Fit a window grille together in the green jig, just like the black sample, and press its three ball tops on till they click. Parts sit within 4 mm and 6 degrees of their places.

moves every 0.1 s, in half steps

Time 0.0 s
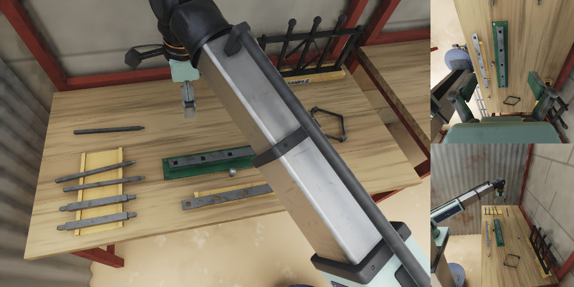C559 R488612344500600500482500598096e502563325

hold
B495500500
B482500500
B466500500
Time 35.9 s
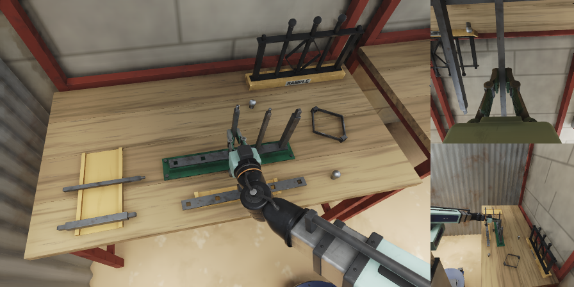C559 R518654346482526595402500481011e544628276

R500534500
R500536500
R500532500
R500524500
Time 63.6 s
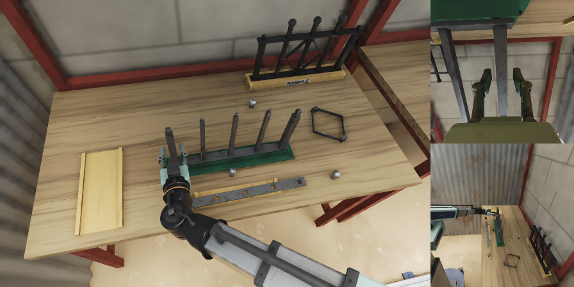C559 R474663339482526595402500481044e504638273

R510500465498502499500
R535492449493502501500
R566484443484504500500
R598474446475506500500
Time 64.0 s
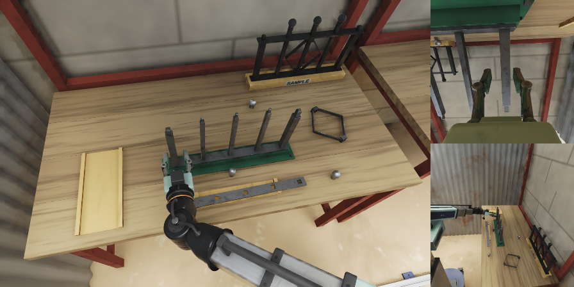C559 R479662332483529594402500482044e508635267

R617470453470506500490
R626470462466508500500
R630474471464508499500
R631482485462508499500
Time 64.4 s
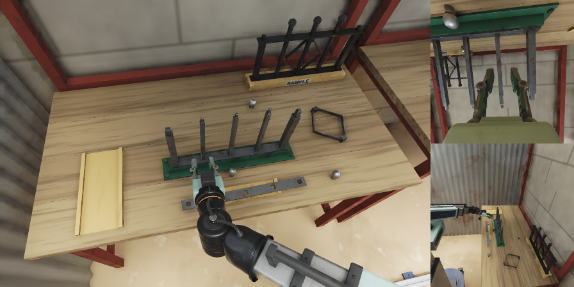C559 R499657325487546588401497487033e526622262

R631492499460508498500
R632500513459510500500
R632508525457510499500
R632512534457510499500
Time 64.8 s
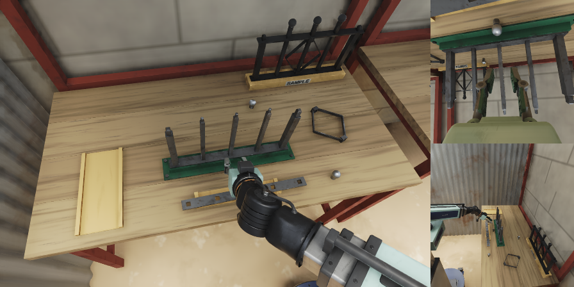C559 R522657326491566575400495493034e544612267

R632514538457510499500
R634516539455510498500
R634516539455510498500
R634516539455510498500
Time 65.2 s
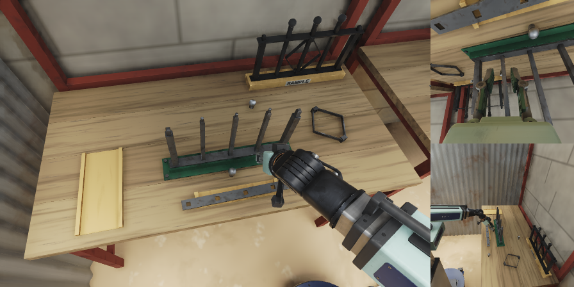C559 R545659333495583556400494500034e561606281

R633516541457510499500
R629516543457510499500
R624516548457508499500
R618518556460508498500
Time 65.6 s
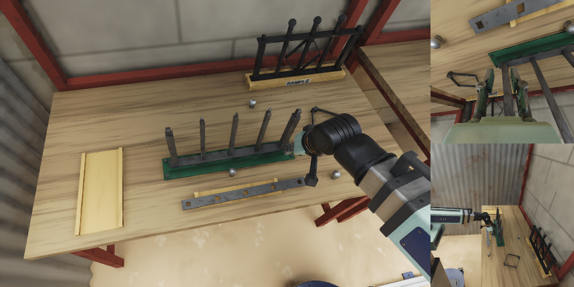C559 R567662340498594533400495507034e577603298

R609520564464508499500
R597522576470508497500
R585524586474506497500
R572526597479504497500
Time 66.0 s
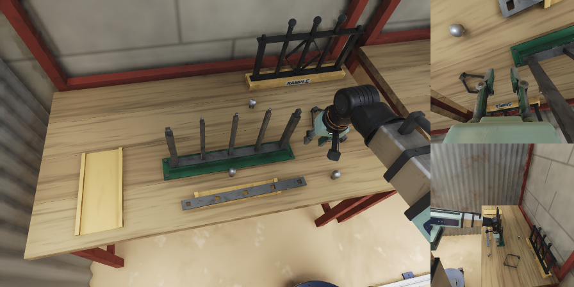C559 R584665352499599515401497512034e589605320

R562528607482504499500
R552530617485504499500
R544532624489504499500
R538530619491502500500
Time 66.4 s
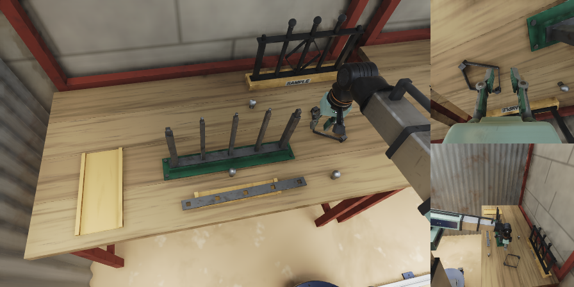C559 R594670371500600505401499514034e596609344

R532526609494502499500
R526522590494502499500
R520518572
R513512551496500500500
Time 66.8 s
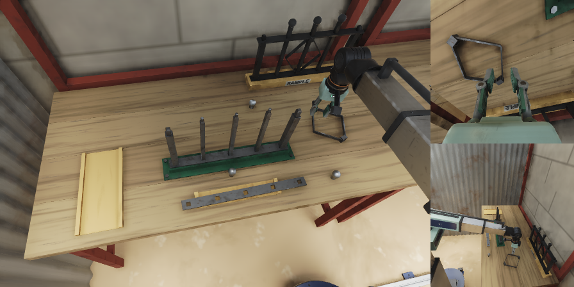C559 R598675388500600501401500515034e600613363

R509508533
R505504516
R502502508
hold
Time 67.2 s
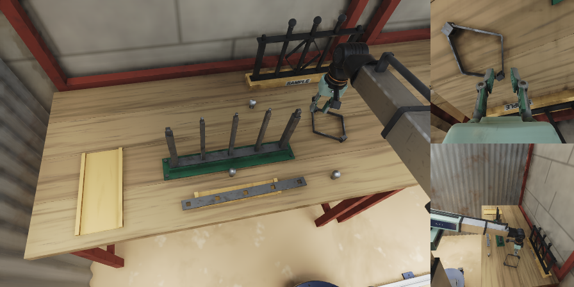C559 R599676392500600500401500515034e601614368

hold
hold
R499512493
R496528486
R494550474
